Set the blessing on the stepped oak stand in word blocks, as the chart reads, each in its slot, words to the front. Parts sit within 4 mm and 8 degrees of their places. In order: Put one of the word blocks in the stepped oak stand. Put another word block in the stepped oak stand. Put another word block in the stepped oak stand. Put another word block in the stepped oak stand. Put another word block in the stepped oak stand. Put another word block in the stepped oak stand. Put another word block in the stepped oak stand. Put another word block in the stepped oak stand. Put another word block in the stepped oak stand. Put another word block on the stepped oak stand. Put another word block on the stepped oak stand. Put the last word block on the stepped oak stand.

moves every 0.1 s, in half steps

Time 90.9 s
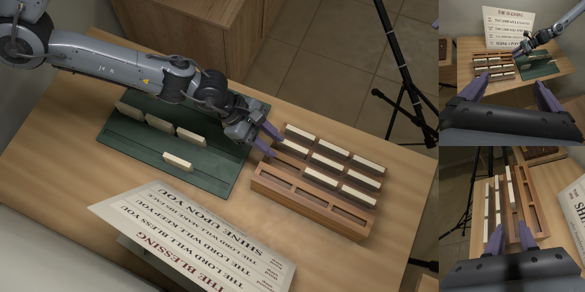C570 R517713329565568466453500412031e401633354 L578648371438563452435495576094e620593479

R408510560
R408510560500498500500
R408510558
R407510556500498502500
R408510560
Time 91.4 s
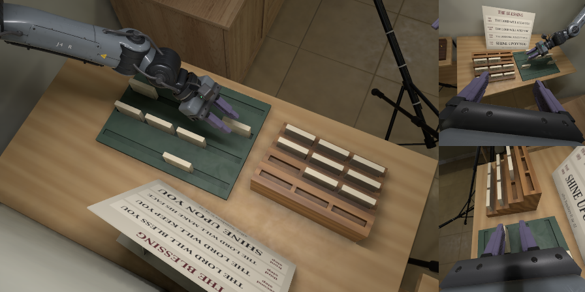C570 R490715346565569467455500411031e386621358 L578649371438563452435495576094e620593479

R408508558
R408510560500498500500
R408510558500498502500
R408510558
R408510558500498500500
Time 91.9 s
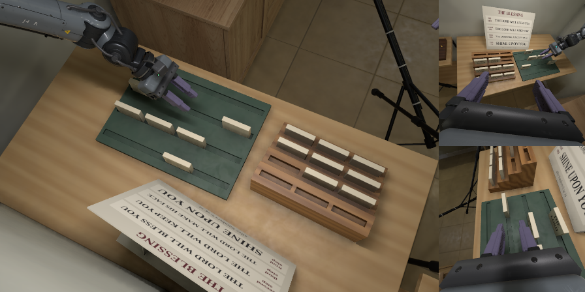C570 R464718362565569468456500410031e377611363 L578649371438563452435495576094e620593479

R408510558500498500500
R408510558
R410514558
R413520556
R423526549
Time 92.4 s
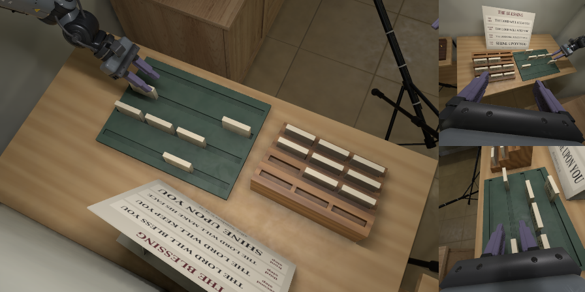C570 R439721378565569469457500410031e373607371 L578649371438563452435495576094e620593479

R452534533
R477536516
R494524502
hold
R500500500
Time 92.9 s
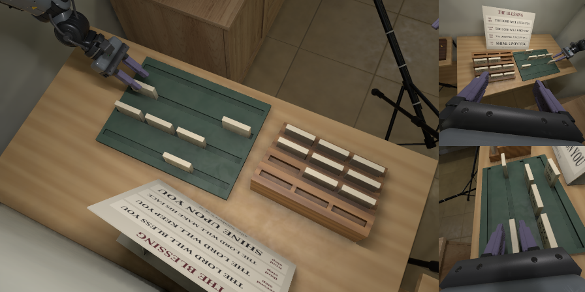C570 R432728383565569469457500410031e374611377 L578649371439563452435495576094e620593479

hold
R500502500
R500512500
R500522500500500500492
R500524500
R500520500
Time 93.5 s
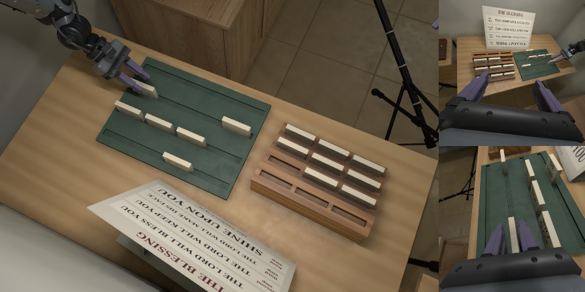C570 R432732383565569469457500410031e375614379 L578649371439563452435495576094e620593479

R500512500
hold
hold
R500500500500500500476
hold
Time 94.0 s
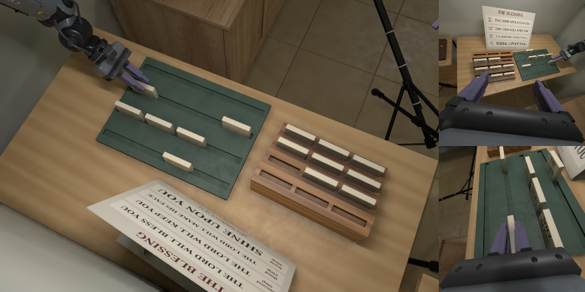C570 R432733383565569469457500410013e376615379 L578649371439563452435495576094e620593479

hold
hold
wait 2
R504478498
R511456491
R534452474
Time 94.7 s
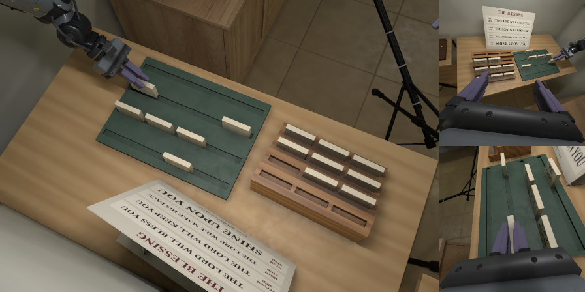C570 R434727382565570469457500410012e374611376 L578649371438563452435495576094e620593479

R563458460500500500500
R581466449
R585474444
R587480444500502498500
R587482444
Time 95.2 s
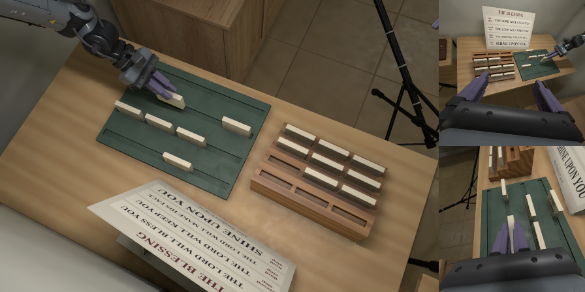C570 R456719367565569468456500410012e375610365 L578649371439563452435495576094e620593479

R585482444500502500500
R584482442
R587482444500502500500
R587482444
R587482444500502500500
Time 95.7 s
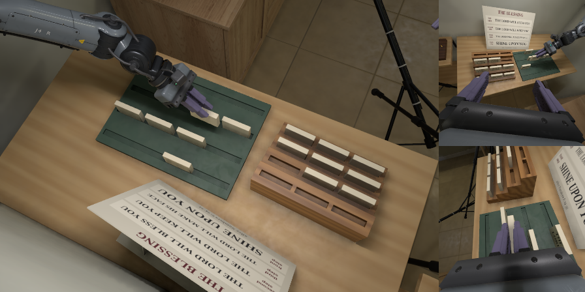C570 R480715351564569467455500411012e381615359 L578649371439563452435495576094e620593479

R587482444
R585482444500502500500
R585482444
R584482442500502500500
R586484442
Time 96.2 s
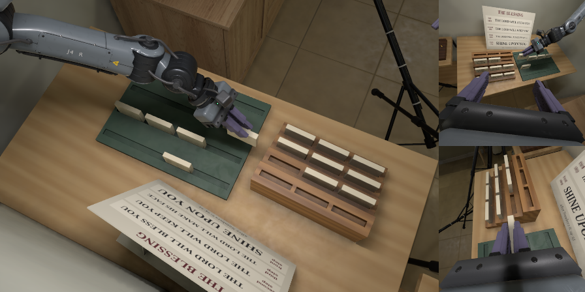C570 R505710335563569466453499412012e391624355 L578649371439563452435495576094e620593479

R587484444
R585486446e555538486
R581496449e559540490
R573506453
R546520469
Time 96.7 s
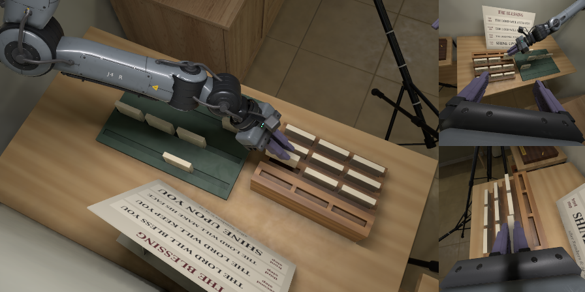C570 R527709321564569466453500412012e408635351 L579648371439563452435495576094e620593479

R517530489
R500522500
hold
hold
hold
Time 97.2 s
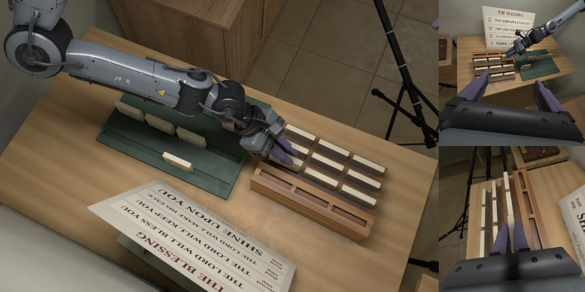C570 R527713321564569466453500412012e411637351 L578649371439563452435495576094e620593479

R500506500
R500512500
R500512502
R500510502
R500512500
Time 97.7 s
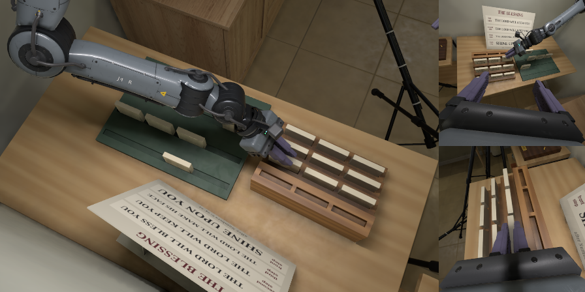C570 R527716321563569466453500412012e412638352 L578649371439563452435495576094e620593479

R500514500
R500514500
R500514500
R500508500
hold
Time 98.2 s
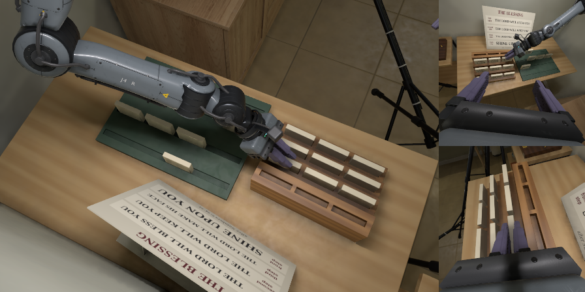C570 R527719321563569466453500412012e413639352 L578649371439563452435495576094e620593479

hold
R500500500500500500519
hold
hold
hold
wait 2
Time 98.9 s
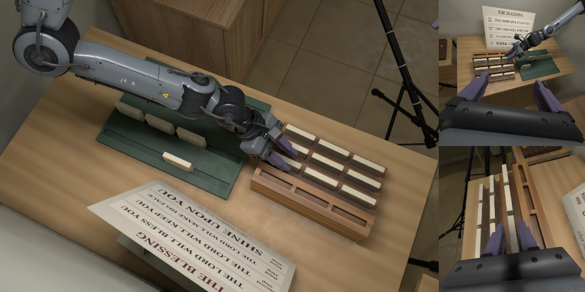C570 R527719321564569466453500412031e413639352 L578649371439563452435495576094e620593479

hold
hold
R494480500
R480462501
R448468501
R418486505500500498500
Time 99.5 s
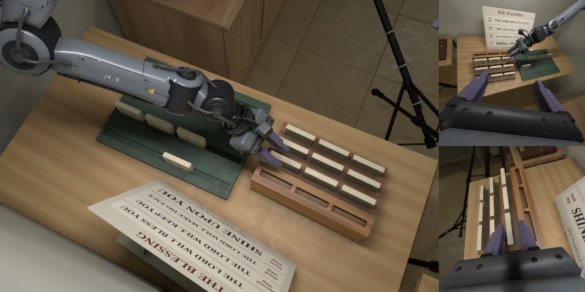C570 R519713321564569466453500412031e407634351 L578648371439563452435495576094e620593479

R402500508500498496500
R400508511
R400514509498498496500
R400516509498496496500
R398516509498496496500
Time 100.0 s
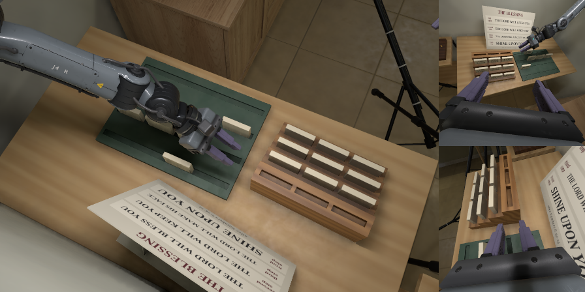C570 R491715324567567467455500411031e390620350 L578649371439563452435495576094e620593479

R400516509498498496500
R400518511498498496500
R402522508
R408528506498498498500
R420534507
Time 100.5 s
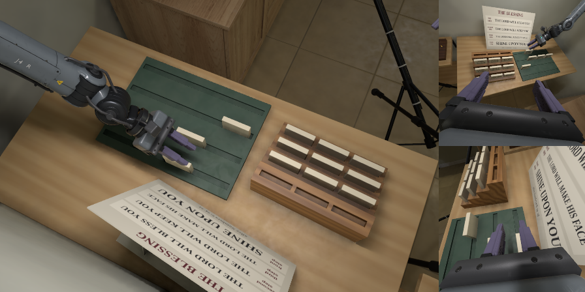C570 R464722326569564467457500410031e382610351 L578649371439563452435495576094e620593479

R450536505500500500500
R480534501
R496520498
hold
R498502500
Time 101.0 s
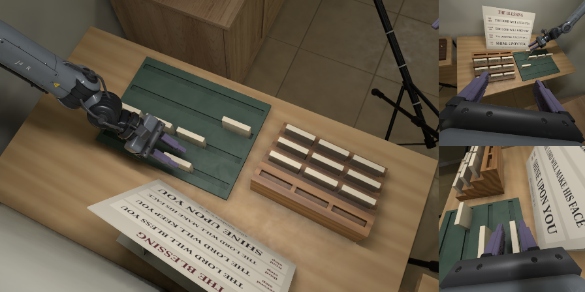C570 R460727326569564467457500410031e382613354 L578649371439563452435495576094e620593479

hold
R500502500
R500512500
R500522500500500500492
R502524502
R500520500
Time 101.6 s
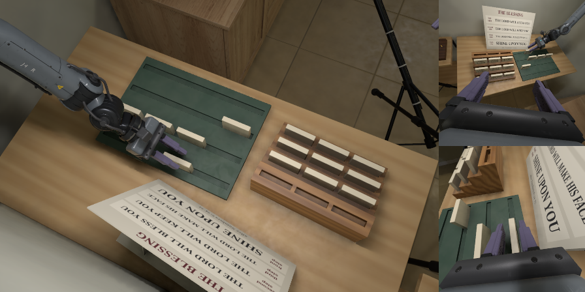C570 R460731327569564467457500410031e384616355 L578649371439563452435495576094e620593479

R500512500
R500504500
hold
R500500498500500500476
hold
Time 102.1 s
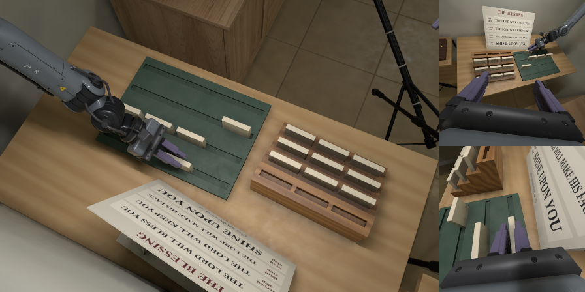C570 R460733327569564467457500410013e384618356 L578649371439563452435495576094e620593479

hold
hold
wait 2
R498474500
R500446500e477456483
R506422496e474438472
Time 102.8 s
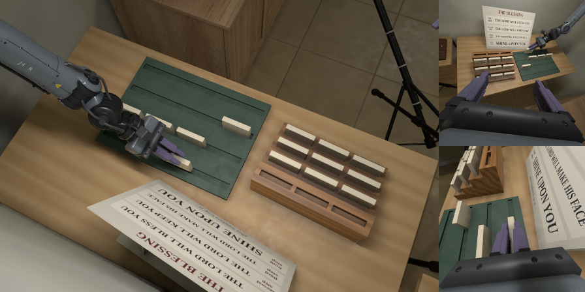C570 R460727326569565467457500410012e382613354 L578648371439563452435495576094e620593479

R522410493e479428459
R549418483
R574436473
R592458466500502500500
R598476462500502500500
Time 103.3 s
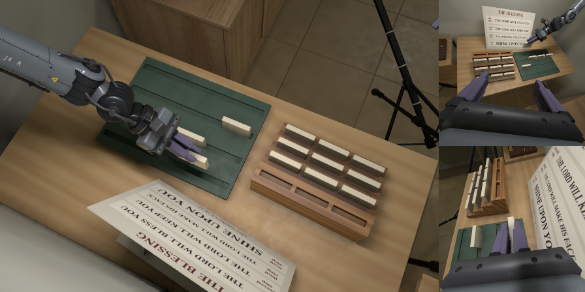C570 R475708321568565466456499410012e381603345 L578649371439563452435495576094e620593479

R602484461
R602488461500502500500
R602488459
R602488461502502500500
R600490461
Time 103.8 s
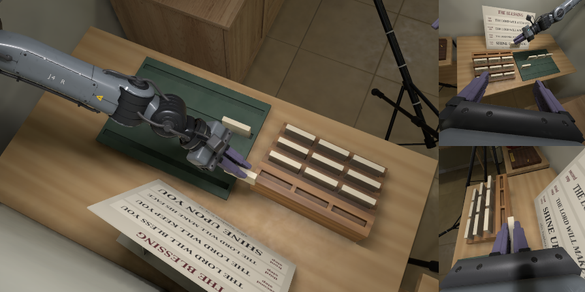C570 R504704309568564465455500411012e393618344 L578649371439563452435495576094e620593479

R600490461500502500500
R602488461
R602488461500502500500
R600490461
R600490461500502500500
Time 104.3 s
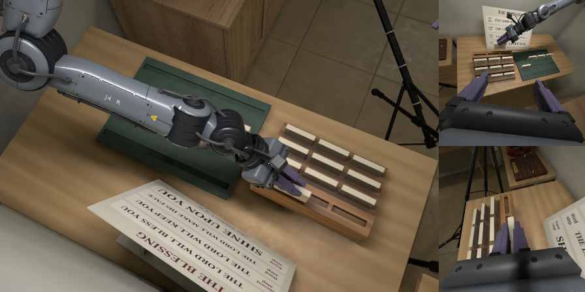C570 R532702299568564464453500412012e414632341 L578649371439563452435495576094e620593479

R602490461
R600492461e598524492
R596500464
R586512468
R555524478
